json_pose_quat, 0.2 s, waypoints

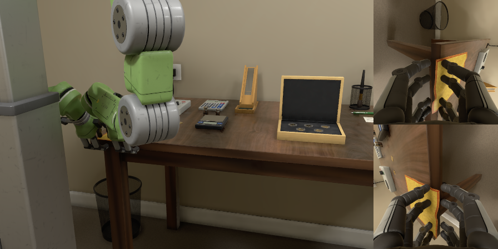R 397 -46 749, 71 -1 -71, -71 1 -71, 21, tips 18 -19 147, 18 18 147, -18 18 146, -18 -19 147. L 398 65 749, 71 0 -71, 71 -1 71, 20, tips 18 18 147, 18 -18 147, -18 -18 147, -18 18 147. Camera -571 -522 1113, 92 28 -28, 28 -96 -2
{"right": {"position": [0.397, -0.046, 0.749], "rotation": [0.270, -0.650, 0.656, -0.271], "gripper": 0.021, "thumb": [0.018, -0.019, 0.147], "index": [0.018, 0.018, 0.147], "middle": [-0.018, 0.018, 0.146], "ring": [-0.018, -0.019, 0.147]}, "left": {"position": [0.398, 0.065, 0.749], "rotation": [0.270, 0.657, 0.650, 0.272], "gripper": 0.020, "thumb": [0.018, 0.018, 0.147], "index": [0.018, -0.018, 0.147], "middle": [-0.018, -0.018, 0.147], "ring": [-0.018, 0.018, 0.147]}}

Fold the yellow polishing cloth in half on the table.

{"right": {"position": [0.395, -0.047, 0.754], "rotation": [0.268, -0.651, 0.656, -0.271], "gripper": 0.016, "thumb": [0.018, -0.015, 0.147], "index": [0.018, 0.015, 0.147], "middle": [-0.018, 0.016, 0.146], "ring": [-0.018, -0.014, 0.146]}, "left": {"position": [0.399, 0.065, 0.751], "gripper": 0.013, "thumb": [0.018, 0.013, 0.147], "index": [0.018, -0.013, 0.147], "middle": [-0.018, -0.013, 0.147], "ring": [-0.018, 0.012, 0.147]}}
